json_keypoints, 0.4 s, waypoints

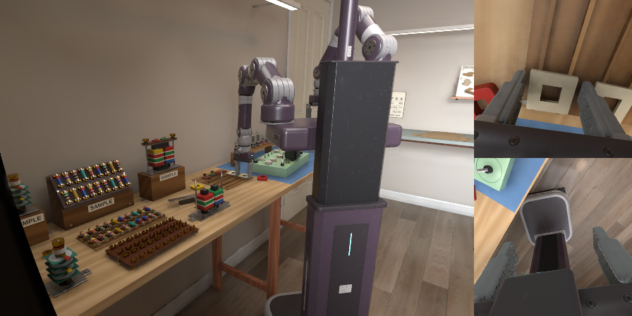R 335 -102 303, 0 0 -100, 0 -100 0, 94. L 416 250 25, 0 1 -100, 69 73 0, 64. Base. Camera -1015 508 498, 95 -15 -26, -15 -99 0
{"right": {"points": [335.7, -101.9, 422.9, 335.4, -45.0, 302.8, 335.4, -159.0, 302.9]}, "left": {"points": [415.8, 249.5, 144.5, 444.9, 280.7, 24.7, 386.9, 219.5, 24.3]}, "base": [0.0, 0.0, 0.000]}

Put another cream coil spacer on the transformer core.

{"right": {"points": [335.5, -101.9, 422.9, 335.3, -45.1, 302.8, 335.3, -159.1, 302.9]}, "left": {"points": [415.1, 249.1, 144.0, 437.0, 272.7, 24.1, 393.5, 226.9, 23.8]}, "base": [-0.1, 0.1, 0.000]}
